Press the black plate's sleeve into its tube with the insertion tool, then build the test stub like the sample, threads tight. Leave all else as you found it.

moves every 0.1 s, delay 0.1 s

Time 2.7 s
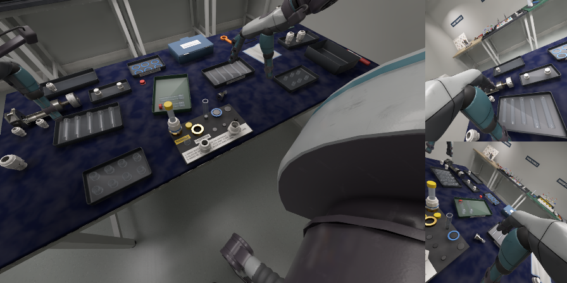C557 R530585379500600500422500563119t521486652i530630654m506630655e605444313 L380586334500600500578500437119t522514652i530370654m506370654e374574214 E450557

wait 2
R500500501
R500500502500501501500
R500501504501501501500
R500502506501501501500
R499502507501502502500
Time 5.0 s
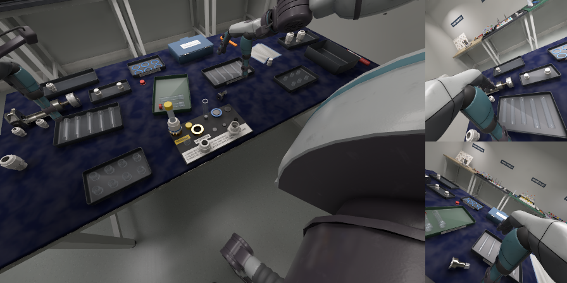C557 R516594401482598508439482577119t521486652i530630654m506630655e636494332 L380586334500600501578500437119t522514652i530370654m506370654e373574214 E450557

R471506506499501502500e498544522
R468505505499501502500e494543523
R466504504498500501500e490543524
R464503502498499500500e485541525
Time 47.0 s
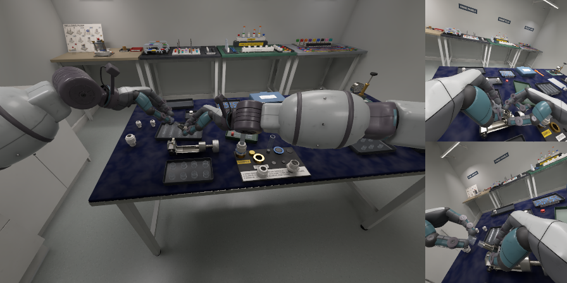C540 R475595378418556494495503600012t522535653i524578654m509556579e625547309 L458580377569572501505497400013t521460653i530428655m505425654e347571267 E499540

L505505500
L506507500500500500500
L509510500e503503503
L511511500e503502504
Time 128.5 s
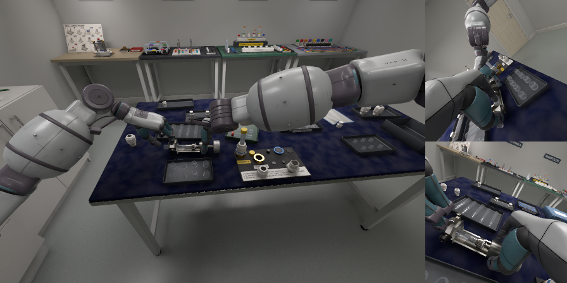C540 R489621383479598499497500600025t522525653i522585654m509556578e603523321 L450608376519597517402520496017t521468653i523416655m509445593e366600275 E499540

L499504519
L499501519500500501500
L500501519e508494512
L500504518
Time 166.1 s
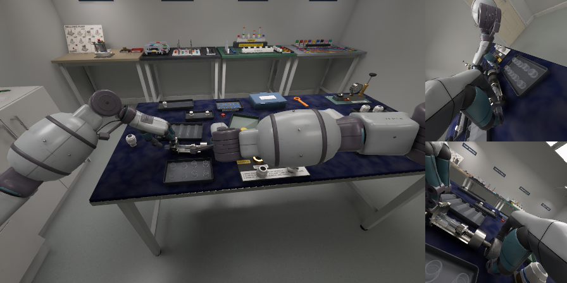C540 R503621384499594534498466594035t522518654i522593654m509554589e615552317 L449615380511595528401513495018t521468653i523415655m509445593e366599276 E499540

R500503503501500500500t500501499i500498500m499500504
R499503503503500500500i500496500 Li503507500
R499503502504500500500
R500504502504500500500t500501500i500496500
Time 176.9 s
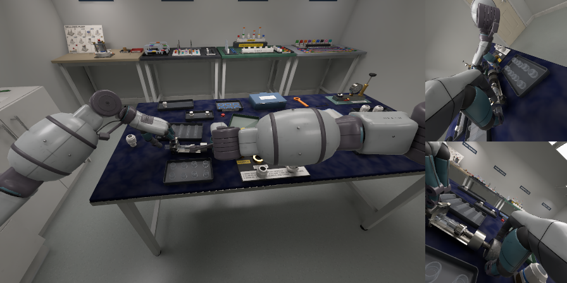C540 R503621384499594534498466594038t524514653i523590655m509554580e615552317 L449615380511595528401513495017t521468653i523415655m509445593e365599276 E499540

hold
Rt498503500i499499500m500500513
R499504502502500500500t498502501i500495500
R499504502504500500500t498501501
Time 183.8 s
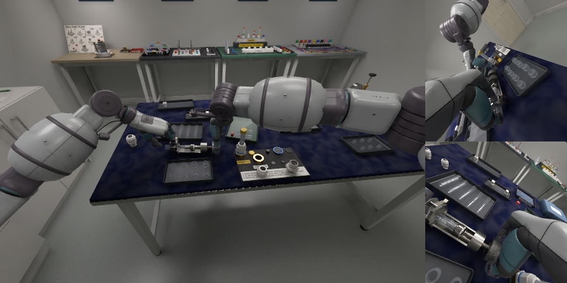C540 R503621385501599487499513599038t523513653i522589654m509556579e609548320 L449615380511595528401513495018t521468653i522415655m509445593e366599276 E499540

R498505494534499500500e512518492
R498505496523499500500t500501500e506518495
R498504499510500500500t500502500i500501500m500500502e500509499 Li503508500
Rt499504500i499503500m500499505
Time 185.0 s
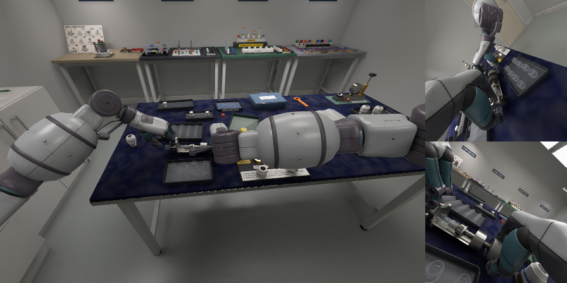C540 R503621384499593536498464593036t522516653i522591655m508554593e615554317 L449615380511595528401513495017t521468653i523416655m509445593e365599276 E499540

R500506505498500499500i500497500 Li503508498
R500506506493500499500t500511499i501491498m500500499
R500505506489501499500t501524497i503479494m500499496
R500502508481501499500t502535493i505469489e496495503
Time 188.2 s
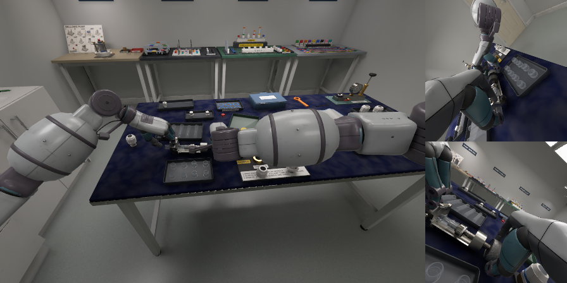C540 R502621384499594534498466594039t523514653i522593654m509554583e614553317 L449614380511595528401513495017t521468653i522415655m509445593e366599276 E499540

R500505503502500500500t498501500i500496500
R500505503504500500500i500496500
R500505502504500499500t499501500i500496500
R500506503504500499500i500496500
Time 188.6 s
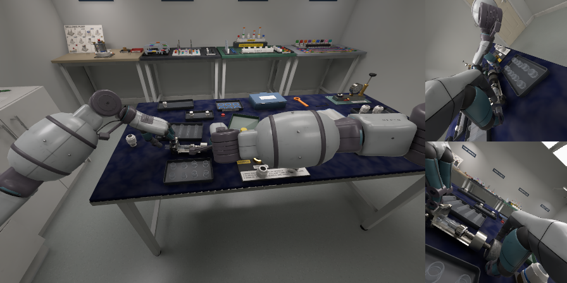C540 R502621384499593537498463593038t522514653i522590655m509555593e615553317 L449615380511595528401513495018t521468653i523415655m509445593e366599276 E499540

R500506504501500500500i500496500 Li503508499
R500507504497500500500i500496500
R500506506492500499500t499503500i500499500
R501505507487500499500t500514499i502489498m500500498
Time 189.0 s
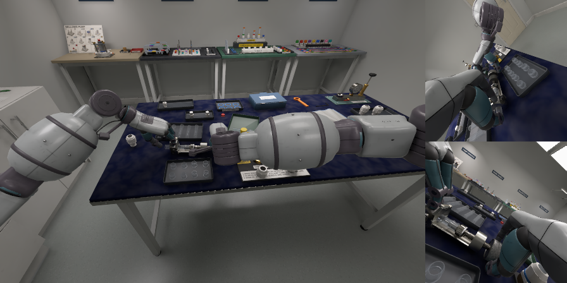C540 R502621384498593538498462593036t522514653i522587655m509555593e615554317 L449615380511595528401513495018t521468653i523415655m509445593e366599276 E499540

R500502508478501499500t501527496i504477494m500499496e496496503
R500500510469501499500t502536493i505470490e491494506
R499500511465500500500m500500496e484489510
R499498511464500501500t501537492i505470490m500500496e477489513
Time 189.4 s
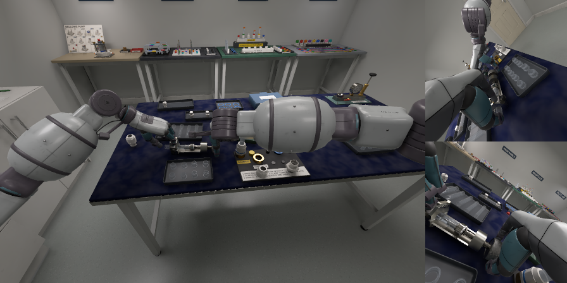C540 R503622385501600507499493600032t523517654i523583654m509554590e612552318 L449614380511595528401513495017t521468653i523416654m509445593e365599276 E499540

R499499510463500500500m500500496e470495515
R499500511463500500500m500500496e464501516
R499499511464500501500t500527493i503470489m500500496e457505518 Li502506500
R499497509466499501500t500526493i503469488m500500496e455506516
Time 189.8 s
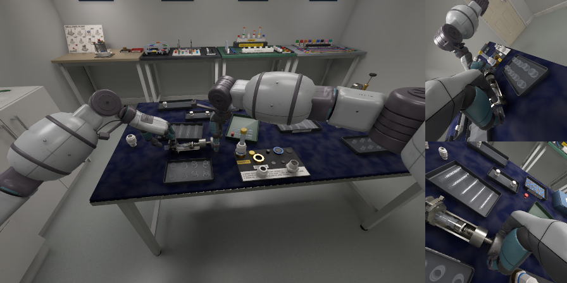C540 R503622386501589455499545589017t524529652i526579654m509554585e600550324 L449614380511595528401513495016t521468653i523418654m509445593e366599276 E499540

R499497506479499500500e467505511 Li502503501
R500498504492500500500i504477492m500501497 Li502501501
R501498503
Li501499502
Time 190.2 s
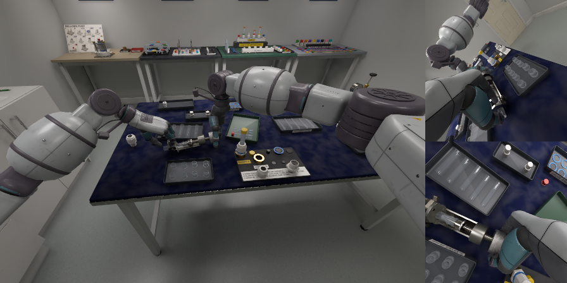C540 R502621386502571430499570571008t524534651i525571651m509554581e587552328 L449614380511595528401513495015t521468653i523420654m509445593e366599275 E499540

Rt500516496i503483494
R501499504497500501500t500506499i501494498 Li501498502
R501499503498500501500t500500499i500499500m500500501 Li501497501
R501502501512500501500t499500500i500499500 Li501496501
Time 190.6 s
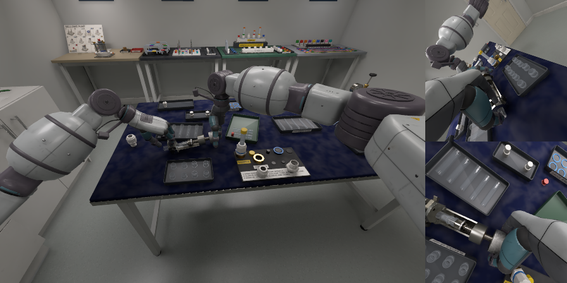C540 R502621386502570429499571570010t525533651i525573652m509555579e587552329 L449614380511595528401513495015t521468653i523420655m509445593e366599276 E499540

R501503499528500500500t500499500i500499500 Li501495501
R501501495536500500500t500499500e549487482 Li501495501
R500500493538500501500t500497500i500500499e544489482 Li501494501
R499500493538499501500t499492501i499508500m500500502e536497483
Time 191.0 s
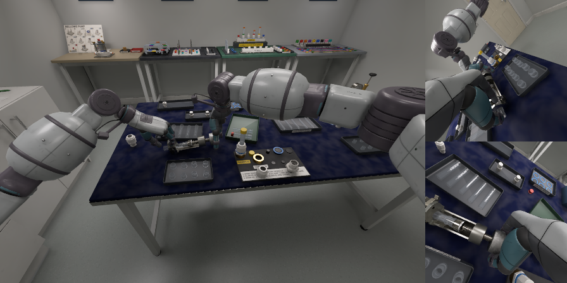C540 R503622386502586450499550586014t524532651i524577653m509555580e600549324 L449614380511595528401513495015t521468653i523419654m509445593e365599275 E499540

R498500494537499501500t498489501i498514500m500499507e528495486 Li501494502
R498501493535499501500t498489501i498514500m500500507e518500490
R498502493534500501500t498492501i498509500m499500507e512514492
R498504495527500501500t499498501i499506500m499500506e508520494
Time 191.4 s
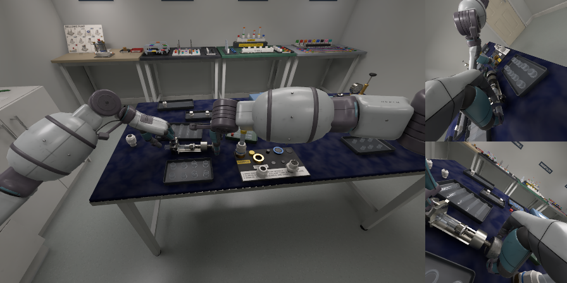C540 R503621385500600510498491600035t522519652i522593654m509554586e612548319 L449615380511595528401513495018t521468653i522413655m509445593e365599276 E499540

R499505498514499500500t500503501i500499501e503512497 Li502501501
R499505501504500500500t500506500i500496500m500500503
R499504502t500505500 Li502501501
Rt500503500i500498500 Li502502501
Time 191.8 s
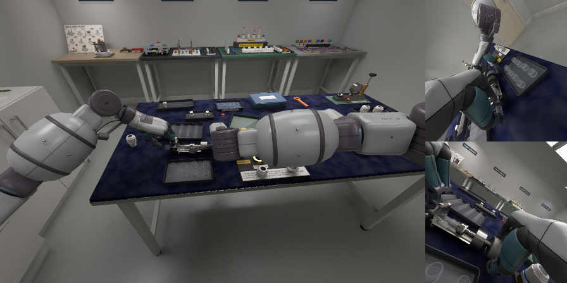C540 R502622384499594534498466594036t521519653i521596655m508554592e614553317 L449615380511595528401513495018t521468653i522413655m509445593e365599275 E499540

R500503502501500500500t500502500i500498500
R501503502502500500500t500504500i500501500 Li502503500
R501503501503500500500t500504500i500501500
R501503501504500500500t500499500 Li502503500
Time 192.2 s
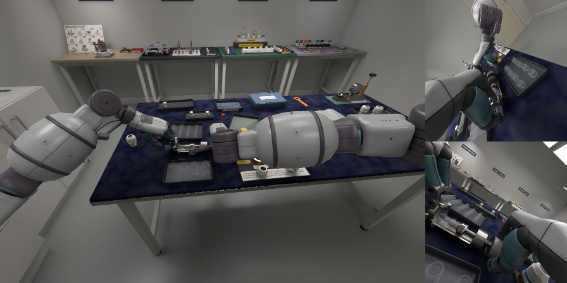C540 R502622384499593536499464593033t521522653i521595654m508554593e615554317 L449615380511595528401513495018t521468653i522414656m509445593e365599276 E499540

R501503502503500500500t500510498i501489499m500500499
R500503503499500499500t501522495i503476496m500499496 Li502504500
R500503504494500499500t502532491i505468492
R500502505490500500500t502531492m500500496e499489502
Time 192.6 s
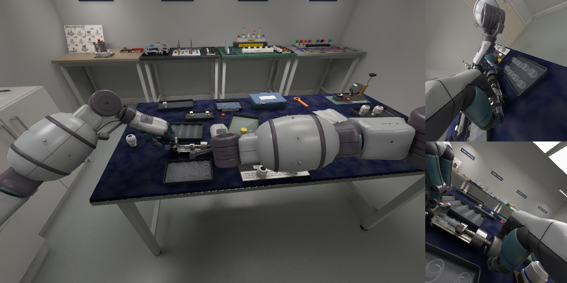C540 R503622384499592539499461592029t522525653i522593654m508554591e615555317 L449615380511595528401513495018t521468653i522414655m509445593e365599276 E499540

R500502507483500500500t502533491i505468492m500500496e498492502 Li502505500
R500501509473500500500m500500496e495497503
R500501509467500500500i504470493m500500496
R500502510464500500500 Li503506499
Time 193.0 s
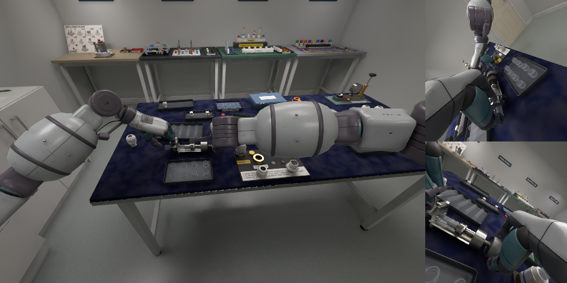C540 R503621385500599516499484599028t522524653i522592654m508554586e614552318 L449615380511595528401513495018t521468653i522414655m509445593e366599276 E499540

R499503510463500500500m500500496
R500504510462500500500
R500504509463500500500m500501497 Li503507500
R500502509463500500500e453505519
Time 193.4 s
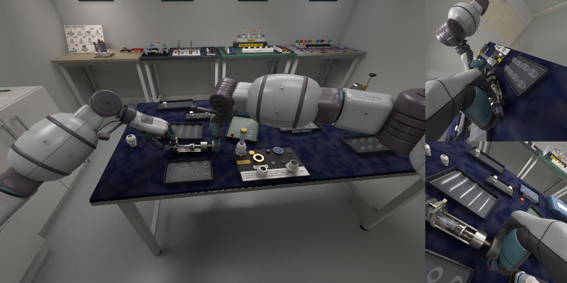C540 R503622386501593464498536593028t522524653i522592654m508554581e603550323 L449615380511595528401513495018t521468653i522414654m509445593e366599276 E499540

R499500508469500500500i505469492m500501498e456503516
R499501504482500500500e473504509 Li503507500
R499501501
hold
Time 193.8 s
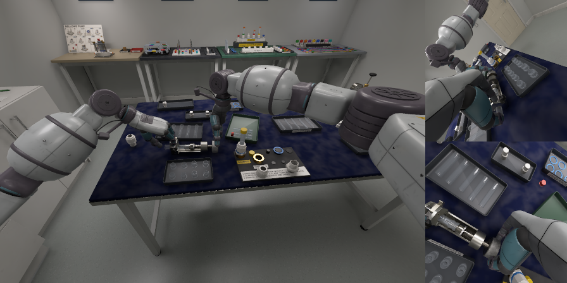C540 R503620386501571430498570571027t522527653i522592654m508555579e588552328 L450614379511595528401513495018t521468653i523415655m509445593e366599275 E499540

Li502507499
R499501502499500499500t502518496i503480496 Li502507499
R499501502497500500500t500503500i500497500
R499502502502500500500t500499500i500501500
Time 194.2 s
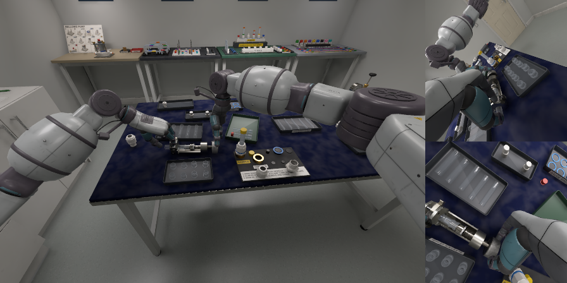C540 R503620386501571429499571571026t522527653i522593654m508555579e587552329 L449615380511595528401513495017t521468653i523415655m509445593e365599276 E499540

R499504499517500499500
R500505496531500499500t500499500i500501500
R500505494537500500500i500502500
R500506494538500501500e544492481 Li503508499
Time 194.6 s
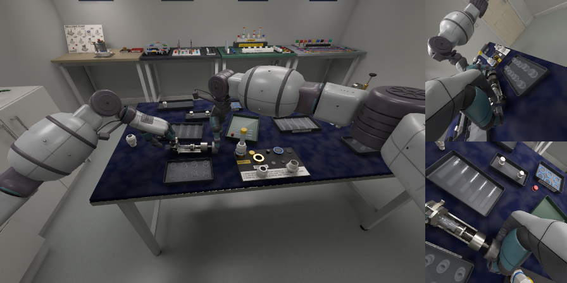C540 R503621386502585447499553585033t521521653i522594654m508555579e597550326 L450615380511595528401513495018t521468653i522415655m509445593e366599276 E499540

R499505494538499501500t501505499i500501500e535496483
R499504494536499500500t501507499i500499500e525499487
R499505494535500501500t501508499i500498500e517507490
R499506495534500501500i500498500e512517492 Li502508500
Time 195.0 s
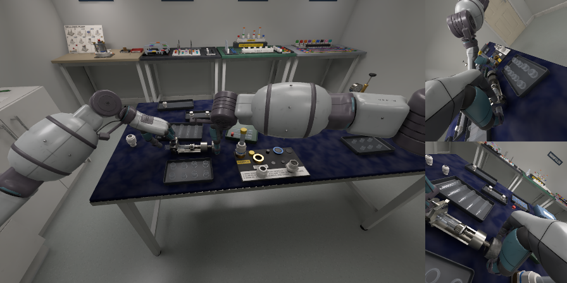C540 R503621385501600494498506600035t521520653i522595654m508555579e611548319 L449615380511595528401513495018t521468653i523415655m509445593e365599276 E499540

R498505497524500501500t501507499
R498503500511499500500
Rt501506499i500498500 Li503508499
R498502503500500500500
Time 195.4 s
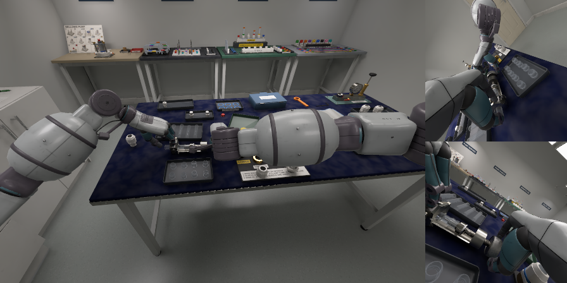C540 R503622384499594533499467594031t522523653i521594654m508555579e614553317 L449614380511595528401513495017t521468653i522416655m509445593e365599276 E499540

Ri501497500
Rt500503500i500498500m500499507
R499502502502500500500t501513499i502486498m500499512
R498502502503500500500t502524496i503475495m500500507
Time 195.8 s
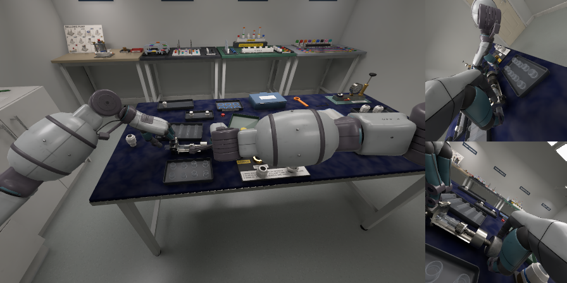C540 R503622384500594534498466594031t522524652i522595655m508555580e614553317 L449614380511595528401513495017t521468653i523416655m509445593e365599276 E499540

R498503501504500500500t503532492i505468492m500501499
R499503501505500500500m500500496
R499503502502500500500t504533491i505467491m500500496 Li502507499
R499502503498500500500m500500496
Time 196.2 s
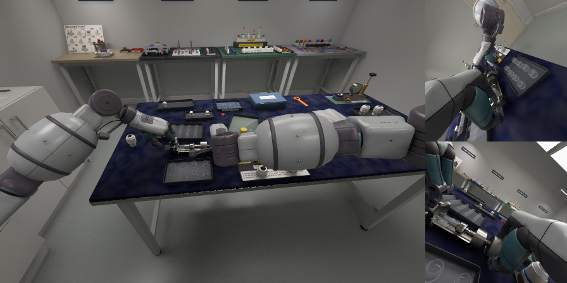C540 R503622384500592538498462592028t521526653i522593655m508555586e615555317 L450614380511595528401513495017t521468653i523416655m509445593e365599276 E499540

R499502504494500500500
R499501505490500500500m500500496e498489502
R499501507481500500500e497494502
R499500509470500500500e494496504
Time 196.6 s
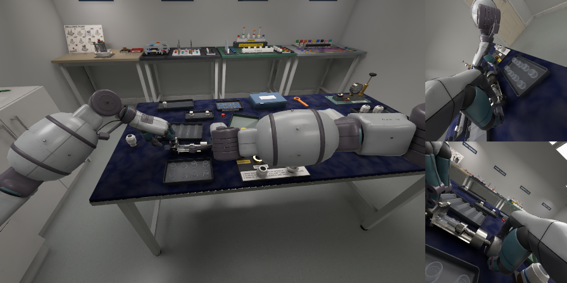C540 R503622384499594533498467594028t521525653i522593654m508555581e614552317 L449614380511595528401513495017t521468653i523416655m509445593e365599276 E499540

R499501510465500500500i505469492m500501499e486491509 Li503508499
R499502510463500500500 Li503508498
R499503510463500500500
R499504510463500500500
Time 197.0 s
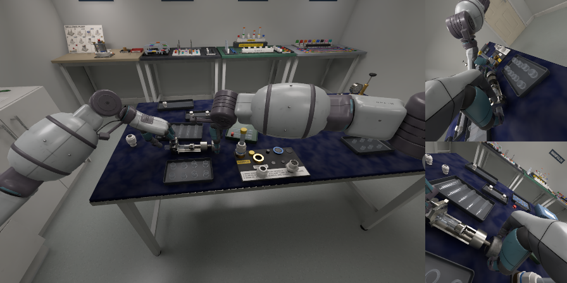C540 R503622385501599485498515599029t521525653i522592654m508555579e609550320 L450615380511595528401513495017t521468653i523415655m509445593e365599276 E499540

R499502509463501500500
R498500509464501500500e452506518 Li502508500
R498500506474500500500e462504513
R498501503488499500500
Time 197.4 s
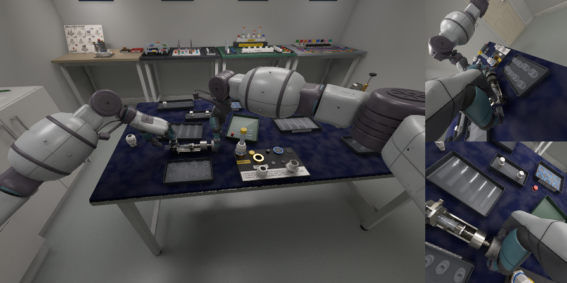C540 R503621386501578437499563578029t522525653i522592654m508556578e592551327 L450614380511595528401513495017t521468653i523416654m509445593e365599276 E499540

hold
R499501501
Rt502530492i504472493
R499501502497500500500t501514497i502487498 Li502506500
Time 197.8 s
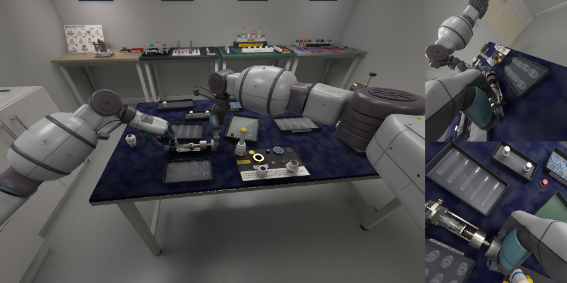C540 R502620386501571430498570571029t523525653i522592654m508556578e587552329 L449614380511595528401513495017t521468653i523417654m509445593e365599276 E499540

R499501502496500500500t500499500i500500501
R499502501507500500500i500501500
R500505498523500500500t500499500
R500505495534501500500t501500500i500501500 Li502506500
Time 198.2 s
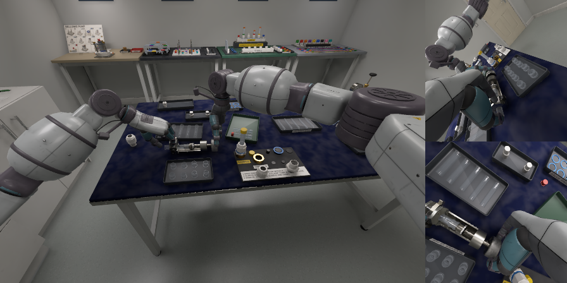C540 R502620386502573432499568573031t522522653i522593654m508556578e589552328 L450614380511595528401513495017t521468653i523416655m509445593e366599275 E499540

R500504494537501500500t501500500i500502500e545489482
R500504494537500500500t500501500i500501500
R499504494537499501500t500503500i500499500e530497485
R499505494535499501500e524502487
